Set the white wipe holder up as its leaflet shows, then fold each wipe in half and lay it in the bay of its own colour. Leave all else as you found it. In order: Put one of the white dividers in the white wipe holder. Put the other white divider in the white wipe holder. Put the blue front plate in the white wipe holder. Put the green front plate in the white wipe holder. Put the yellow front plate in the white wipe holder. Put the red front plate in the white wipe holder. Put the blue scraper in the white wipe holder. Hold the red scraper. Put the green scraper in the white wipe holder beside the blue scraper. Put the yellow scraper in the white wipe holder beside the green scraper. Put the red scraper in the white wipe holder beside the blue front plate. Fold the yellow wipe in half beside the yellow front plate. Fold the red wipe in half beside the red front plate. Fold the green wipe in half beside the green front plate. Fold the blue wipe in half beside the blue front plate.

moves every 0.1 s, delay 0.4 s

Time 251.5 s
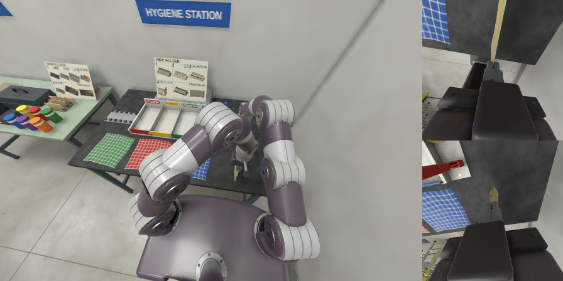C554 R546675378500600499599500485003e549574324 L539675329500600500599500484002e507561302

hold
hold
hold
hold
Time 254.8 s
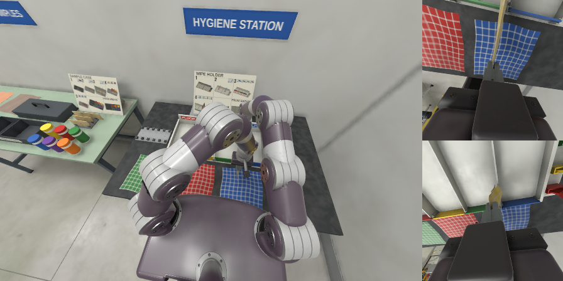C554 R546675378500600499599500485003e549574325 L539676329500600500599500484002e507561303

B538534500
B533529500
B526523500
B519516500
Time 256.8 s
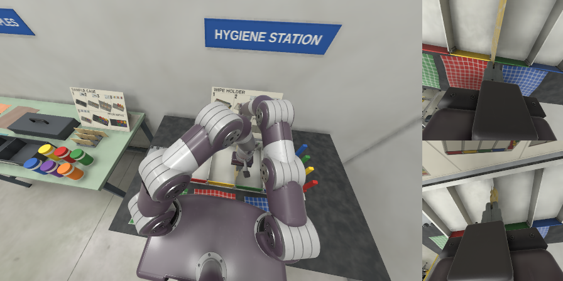C554 R546675378500600499599499485003e549574325 L539675329500600500599500484002e507561303

hold
R497504499 L497504499
R495509498 L495509499
R494515497501500500500 L494516498500499500500
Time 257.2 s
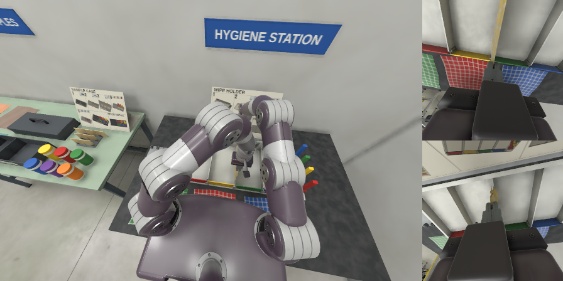C554 R546675378500600499599499485003e549574324 L539675329500600500599500484002e507561302

R494519497 L494520498
R495520497 L495521498
R497518498501500500500 L498518499
R497516499 L498516500
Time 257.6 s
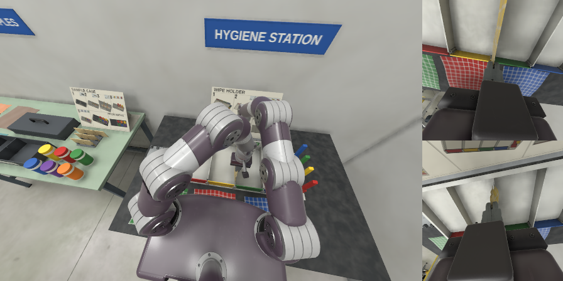C554 R545677378500600499599499485003e549575325 L538677329500600500599500484002e508562303

R496514500 L496515499
R493512500 L493512500
R491509500 L491509500
R489508500 L489508501
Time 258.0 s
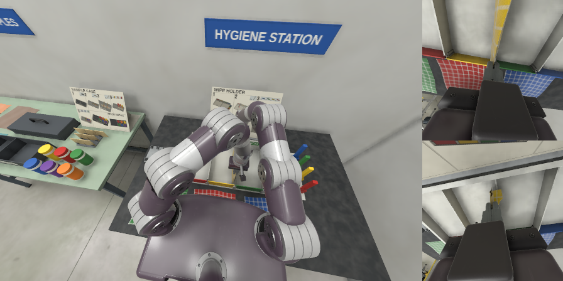C554 R544686377500600500599500485003e547580327 L536687328499600500599501485002e510568305

R489508500 L488508501
R489508501 L489508501
R489508501 L489508500
R489508500 L489508501
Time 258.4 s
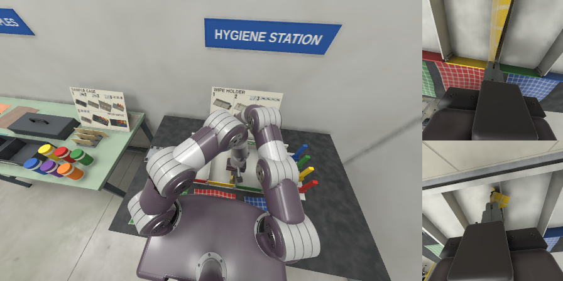C554 R541691378500600500599500485003e546584328 L534692329500600500599500485002e511571308

R489507500 L489508501
R489508500 L490508501
R490508501 L490508500
R490509501 L490508501
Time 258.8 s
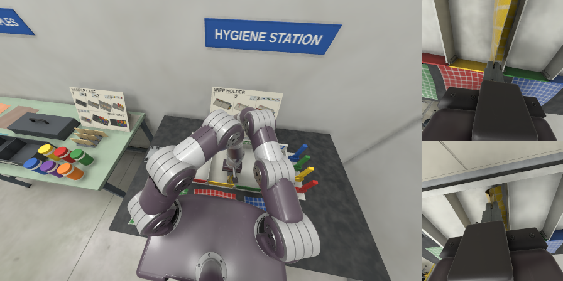C554 R536695379500600500599500485003e543588329 L529696329500600500599500485002e510573310

R490509501 L490509501
R490509500 L490509501
R490509500 L490509501
R491509500 L490509500
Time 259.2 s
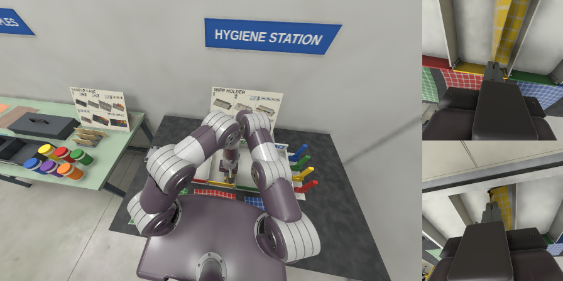C554 R533698379500600500599500485003e540592330 L525699330500600500599500485002e509576312

R491509500 L491509500
R491509501 L491509501
R490509501 L491510501
R491509501 L491510500
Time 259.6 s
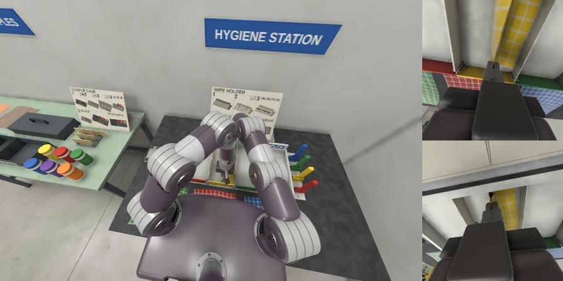C554 R528703380500600500599500485003e538597330 L521704331500600500599500485002e508579315

R491509500 L491509500
R492508500 L491508501
R492508500 L492508500
R493508500e498508499 L493508500e494509503
